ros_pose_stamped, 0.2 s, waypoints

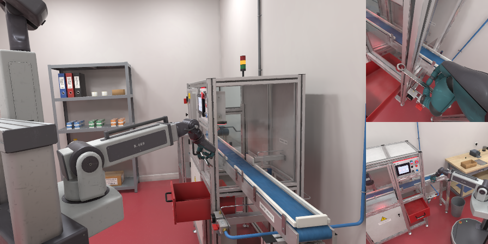R 646 -117 1030, 9 28 -95, 81 -58 -9, 0, tips 17 37 104, 19 58 104, 7 33 70, -8 29 64, -17 31 57. Camera -377 -820 1397, 77 63 -13, 63 -78 -5
pose: {position: {x: 0.6456, y: -0.1166, z: 1.0301}, orientation: {x: -0.883, y: -0.445, z: -0.107, w: 0.107}}
gripper: {position: 0.0000}
thumb: {thumb_x: 0.0169, thumb_y: 0.0366, thumb_z: 0.1043}
index: {index_x: 0.0188, index_y: 0.0579, index_z: 0.1042}
middle: {middle_x: 0.0068, middle_y: 0.0328, middle_z: 0.0700}
ring: {ring_x: -0.0076, ring_y: 0.0288, ring_z: 0.0641}
little: {little_x: -0.0170, little_y: 0.0310, little_z: 0.0567}

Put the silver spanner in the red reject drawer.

pose: {position: {x: 0.6567, y: -0.0650, z: 1.0121}, orientation: {x: -0.884, y: -0.440, z: -0.098, w: 0.121}}
gripper: {position: 0.0002}
thumb: {thumb_x: 0.0164, thumb_y: 0.0401, thumb_z: 0.1024}
index: {index_x: 0.0198, index_y: 0.0520, index_z: 0.1003}
middle: {middle_x: 0.0068, middle_y: 0.0328, middle_z: 0.0701}
ring: {ring_x: -0.0079, ring_y: 0.0290, ring_z: 0.0629}
little: {little_x: -0.0162, little_y: 0.0310, little_z: 0.0571}
